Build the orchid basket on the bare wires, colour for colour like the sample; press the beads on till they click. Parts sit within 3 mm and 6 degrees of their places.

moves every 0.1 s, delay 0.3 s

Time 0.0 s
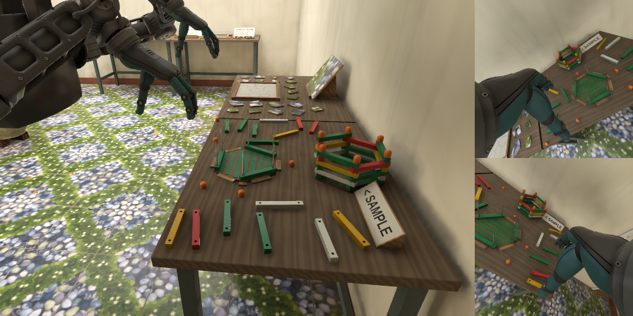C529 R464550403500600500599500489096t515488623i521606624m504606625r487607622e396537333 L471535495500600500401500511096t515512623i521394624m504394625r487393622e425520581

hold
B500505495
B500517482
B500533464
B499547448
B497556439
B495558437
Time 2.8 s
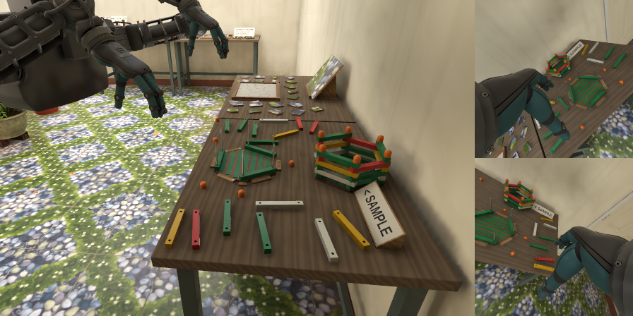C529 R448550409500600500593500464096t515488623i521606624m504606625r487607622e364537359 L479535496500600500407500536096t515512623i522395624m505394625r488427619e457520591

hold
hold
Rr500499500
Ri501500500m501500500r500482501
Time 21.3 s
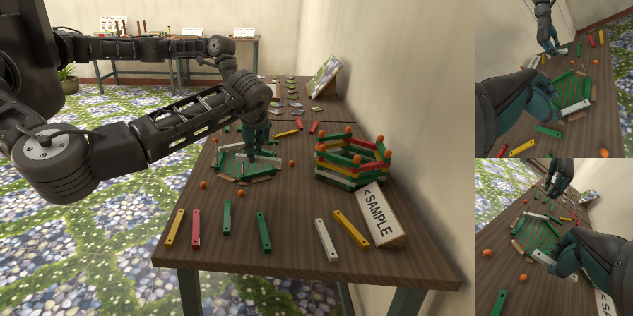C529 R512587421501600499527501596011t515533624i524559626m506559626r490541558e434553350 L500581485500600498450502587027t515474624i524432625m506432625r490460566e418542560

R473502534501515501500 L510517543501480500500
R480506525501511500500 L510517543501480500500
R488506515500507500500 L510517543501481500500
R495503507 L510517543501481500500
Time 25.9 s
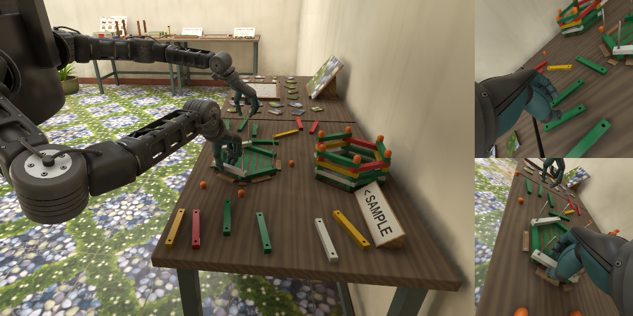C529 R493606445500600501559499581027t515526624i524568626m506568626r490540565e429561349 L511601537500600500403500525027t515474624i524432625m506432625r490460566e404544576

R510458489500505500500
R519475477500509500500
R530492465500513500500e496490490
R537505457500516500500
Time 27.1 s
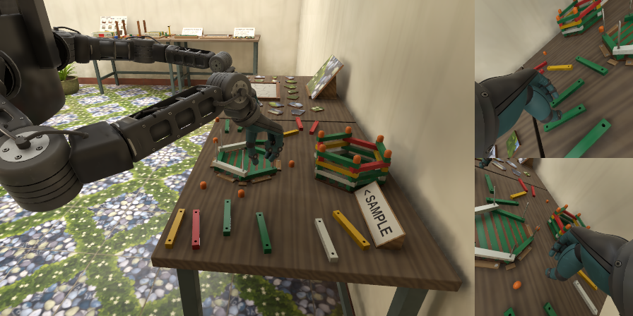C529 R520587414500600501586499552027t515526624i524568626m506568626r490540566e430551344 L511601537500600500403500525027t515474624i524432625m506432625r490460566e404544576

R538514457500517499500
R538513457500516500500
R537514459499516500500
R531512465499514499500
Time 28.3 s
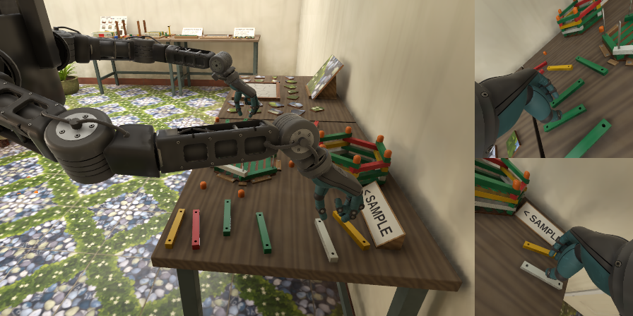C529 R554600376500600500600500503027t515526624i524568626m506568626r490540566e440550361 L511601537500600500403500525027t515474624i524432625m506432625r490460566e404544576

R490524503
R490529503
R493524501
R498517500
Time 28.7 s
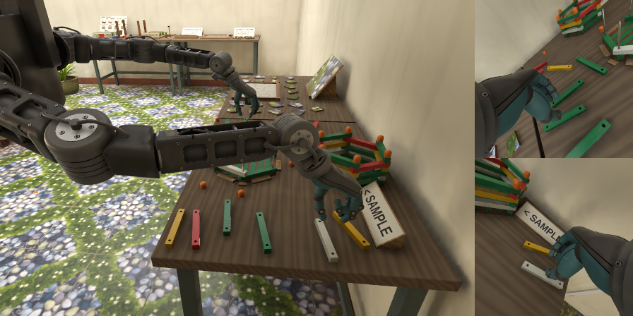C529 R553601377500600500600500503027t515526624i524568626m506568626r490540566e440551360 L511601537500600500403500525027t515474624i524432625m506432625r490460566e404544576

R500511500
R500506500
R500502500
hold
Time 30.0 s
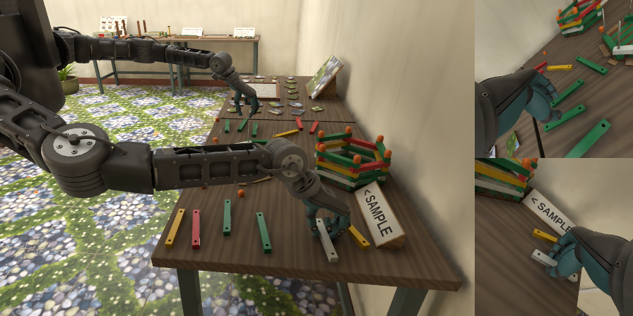C529 R550613377500600500600500503017t515530624i524562626m506563626r490540566e438556359 L511601537500600500403500525027t515474624i524432625m506432625r490460566e404544576

Rt501512496i499496498m500497497r500500498
Rt502519494i498494497m500494496r500500497
Rt502518494i499492497
R500491502500501500500m499492497r500500497
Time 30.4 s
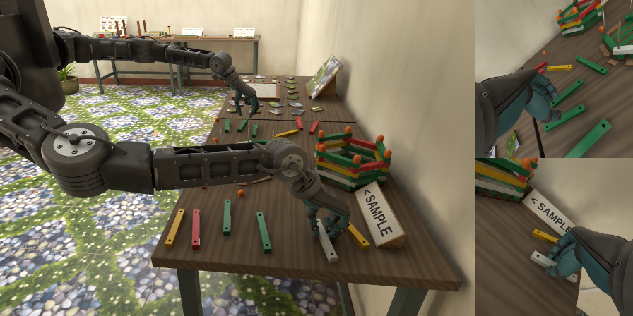C529 R550613377500600500600500503013t515531625i524558626m506559626r490540566e438556359 L511601537500600500403500525027t515474624i524432625m506432625r490460566e404544576

R499476504r500500497e500489493
R497466515
R493467531500501500500i498491497r500500497
R490474546500502500500
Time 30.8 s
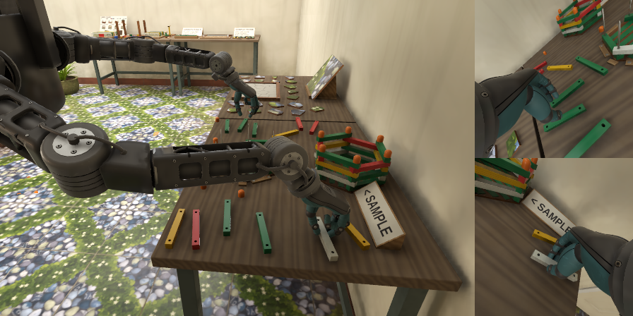C529 R550611378500600500600500502011t515533624i524559625m506559625r490541562e438556359 L511601537500600500403500525027t515474624i524432625m506432625r490460566e404544576

R488479554500503500500
R487481557r500501497
R487481556500502500500e508496514
R487481556500503500500e510494518
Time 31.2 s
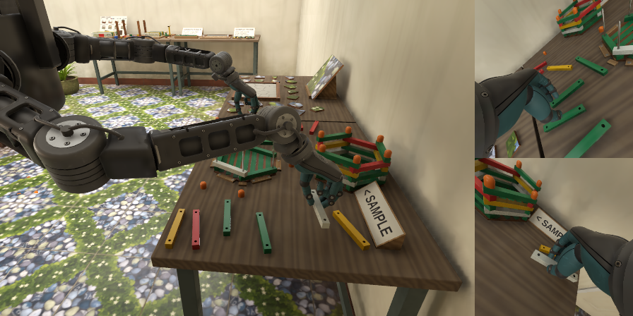C529 R547599391500600500600500500011t515533624i524559625m506559625r490541559e438552357 L511601537500600500403500525027t515474624i524432625m506432625r490460566e404544576

R488482556r500501499e512492522
R488482557501502500500
R488482556501503500500
R487483556500503501500
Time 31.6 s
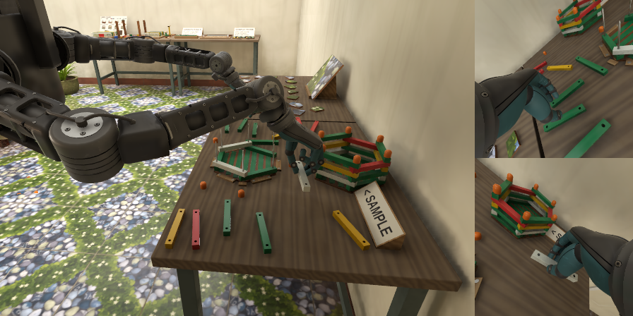C529 R542591414501600500600499496011t515533624i524559625m506559625r490542556e441550362 L511601537500600500403500525027t515474624i524432625m506432625r490460566e404544576

R487485557500502501500
R487489557500502500500
R487494556500503500500e507494538
R488500548
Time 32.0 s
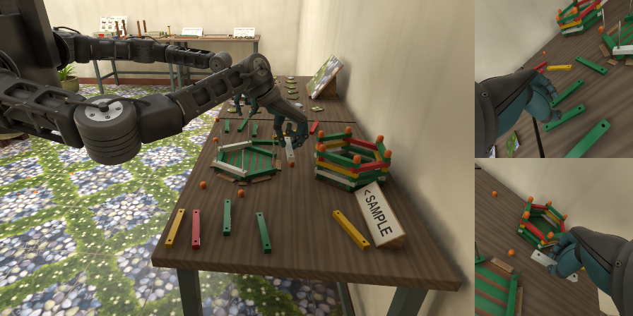C529 R537584436500600500600500492011t515533624i524559625m506559625r490542556e445548373 L511601537500600500403500525027t515474624i524432625m506432625r490460566e404544576

R492504536500502500500
R496506521
R498504509
hold
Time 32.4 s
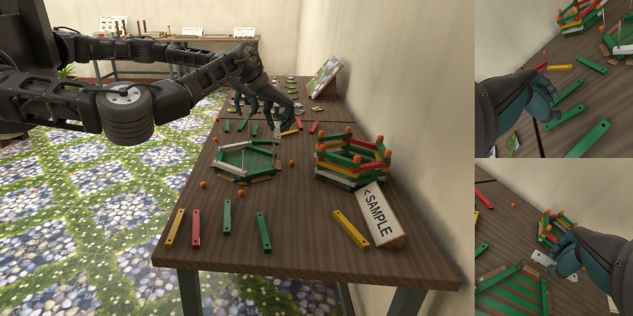C529 R532582457500600500599500489011t515533624i524559625m506559625r490542556e448546388 L511601537500600500403500525027t515474624i524432625m506432625r490460566e404544576

hold
hold
R500504501499500499500 L495512501
R500508501499501499500 L490524502
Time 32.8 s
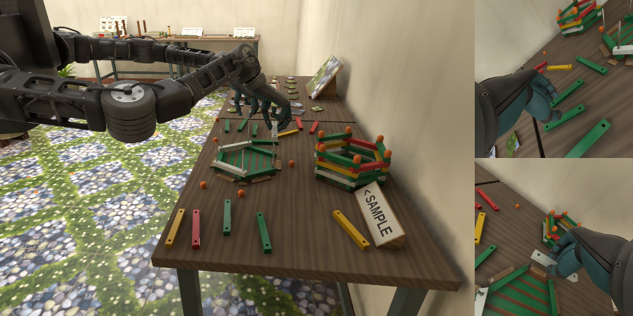C529 R531583461500600500599500488011t515533624i524559625m506559625r490542556e448547393 L511601537500600500403500525027t515474624i524432625m506432625r490460566e404544576

R499509501499501499500 L489530502500499500500
R499507501 L493524502
R500506501 L498517501
R501509500 L501511501
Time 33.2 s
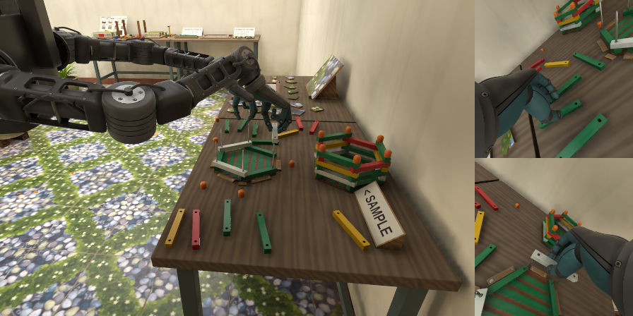C529 R531585461501600499599499488011t515533624i524559625m506559625r490542556e448547393 L509607537500600500403500525027t515474624i524432625m506432625r490460566e403546577

R500517500
R500525499 L500502500
R500529500
R500528500
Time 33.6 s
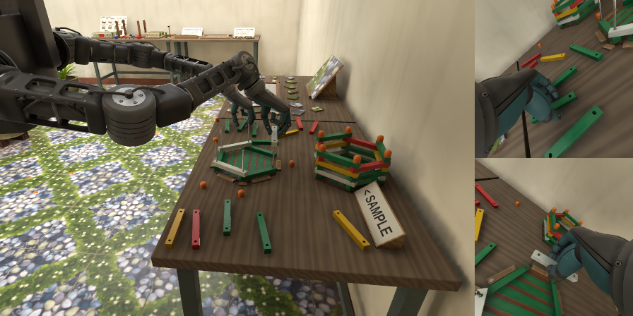C529 R531589461501600499599498487011t515533624i524559625m506559625r490542556e448549393 L508613538500600500403500525027t515474624i524432625m506432625r490460566e402549577

R500528500e498509501
R500526500e498507501
R500520500
R500512500
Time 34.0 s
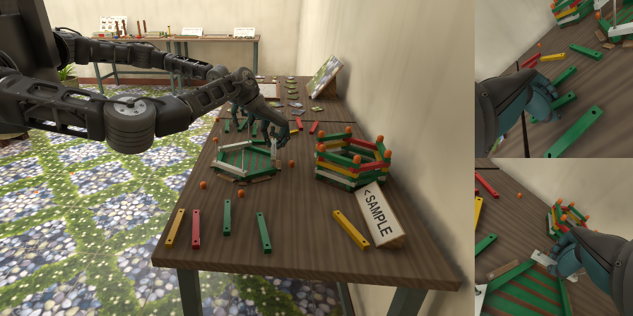C529 R531600461501600499599499487011t515533624i524559625m506559625r490542556e447554394 L508614538500600500403500525027t515474624i524432625m506432625r490460566e402549577

Rt501516495r500501500 L500500500
hold
R500500500
hold
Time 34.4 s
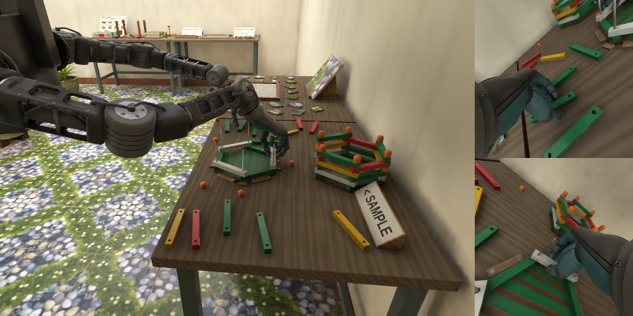C529 R531607461501600499599499487011t515533624i524559625m506559625r490542556e446556394 L508613538500600500403500525027t515474624i524432625m506432625r490460566e402549577

hold
Rt501508498i499495499m500496499 Lt500495500i500505500m500504500
Rt501500500i500501500m500499500
Rt500498500i500502500m500502500 Lt500495500i500505500m500504500
Rt500496500i500504500m500504500 Lt500496500i500505500m500504500
Rt500493500i500509500m500509500r500499502 Lt500496500i500505500m500504500
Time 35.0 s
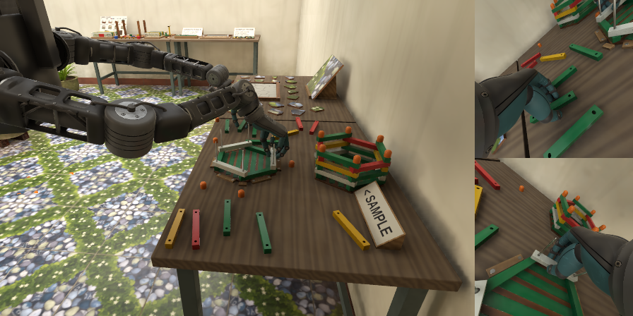C529 R531607461501600499599499487011t515533624i524558626m506559625r490543556e446556394 L508614538500600500403500525026t515474624i524433625m506433625r490460566e402549577

Rm500507500r500498506 Lt500496500i500505500m500504500
Rt500497500i500505500r500497507 Lt500501500i500501500m500504500
Rr500498506 Lm500502500
Rt500501500r500499504 Lt501492498i499504499m500502499r500500499
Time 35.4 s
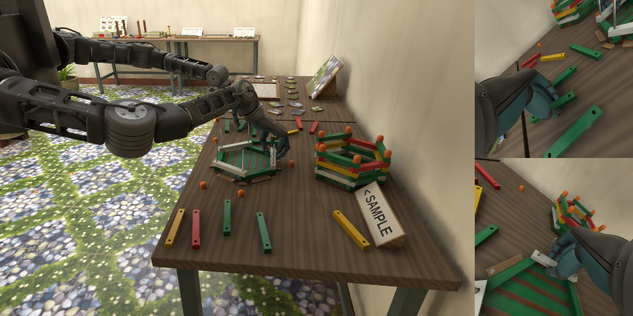C529 R531607461501600499599499487020t515528624i524563626m506563626r490543556e446556394 L508614538500600500403500525014t515468624i524439626m506438625r490460566e402549577

Rr500500503 Lt502484496i499507498m500504498r500500497
Lt502480494i498509497m500506497
Li498509497r500500497
R500491500 L500492498i498511496m499508496r500500497
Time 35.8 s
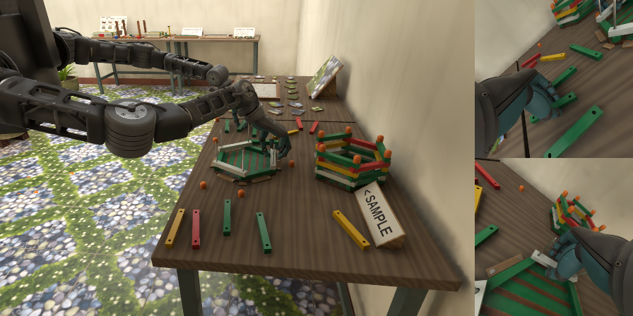C529 R531607461501600499599499487028t515525624i524568626m506568626r490540564e446556394 L508613538500600500403500525014t515469625i524441626m506440625r490460566e402549577

R500476500 L499476496
R501459500 L497464487r500500497e500483504
R501448501 L493463473500499500500
R499447498 L490468458500498500500i498510497m500507497r500499497
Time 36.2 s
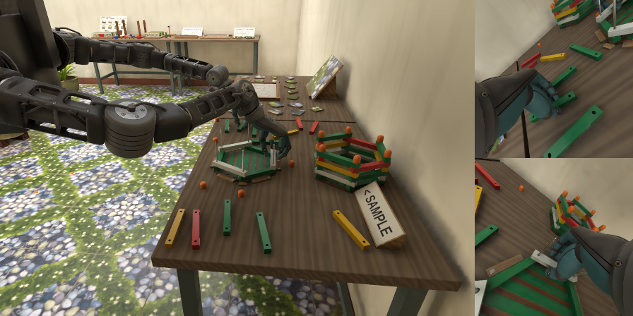C529 R531606461501600499599499487027t515526624i524568626m506568626r490540566e446556394 L508613538500600500403500525011t515466624i524441626m507440625r490460562e402549577

R496452492 L488473450500497501500
R490467479500499501500e501488475 L487475448500497501500
R483486465500498501500e496498457 L486476448500497500500r500499498
R477502454500497501500 L486475448500497500500
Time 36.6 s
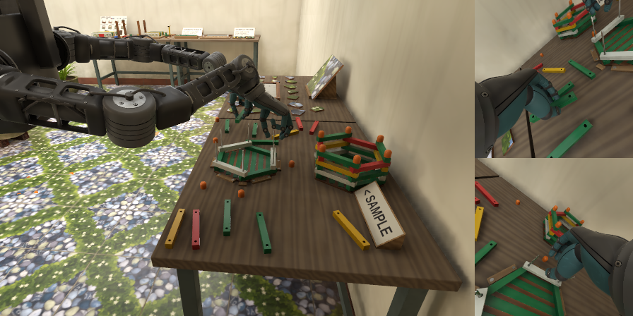C529 R531590461502600499599498487027t515526624i524568626m506568626r490540566e448549393 L506600530500600500403500524011t515467624i524441626m506440625r490460559e402543578

R474509449500497501500 L486476448500497500500
R475511449500497501500 L487480448r500499499e520490478
R476513450500497501500 L487485446500498500500e521491475
R476516451500497501500 L486491445500497501500e522494471
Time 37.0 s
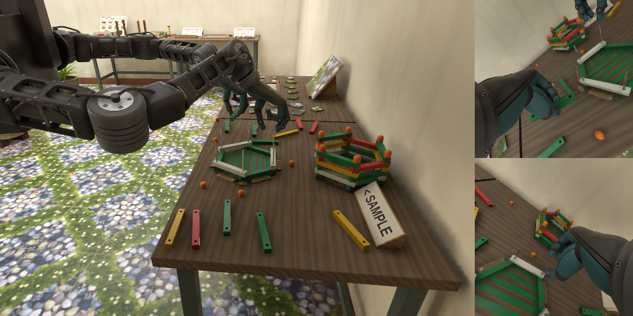C529 R525580449501600499599499490027t515526624i524568626m506568626r490540566e447547378 L500589507500600500402500519011t515467624i524441626m507440625r490458556e408540573

R475521451500497501500 L485496444500497501500e522496468
R476522452500497500500 L485499444500497500500
R477523453500497501500 L487501446500497499500
R477523454500497501500 L489504454500498500500
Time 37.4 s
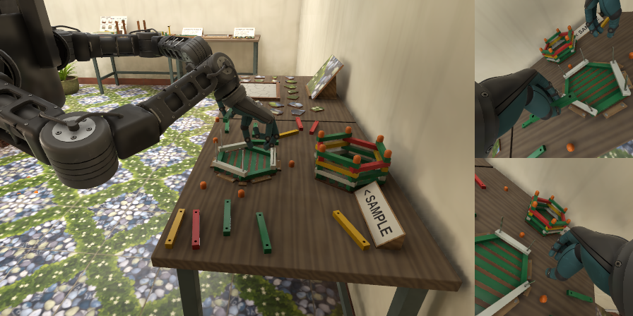C529 R515585429501600499600499494027t515526624i524568626m506568626r490540566e437551356 L495582485500600500401500515011t515467624i524441626m507440625r490457556e416537563

R478523454501497501500e463491462 L492506466500498500500
R481520461 L495506481
R485514471500499500500 L498504492
R491508484500499500500
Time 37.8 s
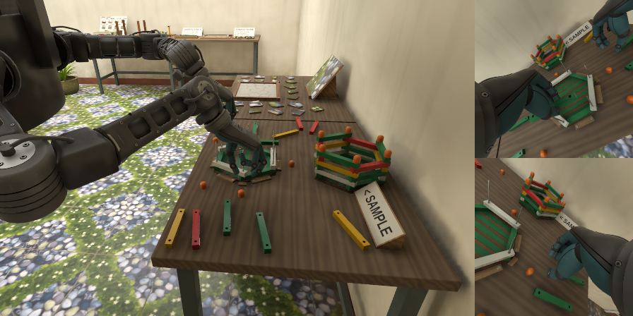C529 R506593412500600499600500498027t515526624i524568626m506568626r490540566e423552338 L490582466500600500401500512011t515467624i524441626m507440625r490457556e424537549

R497504493
hold
hold
hold
